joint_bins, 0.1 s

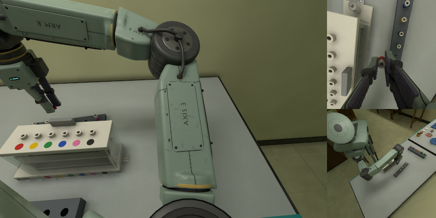R joints -22 116 -77 92 -63 101 -12, 364 474 173, 0 0 -100, 74 67 1, 13. Torso joints 610. Base. Head 26 46. Camera 228 35 481, 62 30 -72, 44 -90 0

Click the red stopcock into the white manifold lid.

125 129 130 128 130 130 167 16 128 128 128 128 128 128
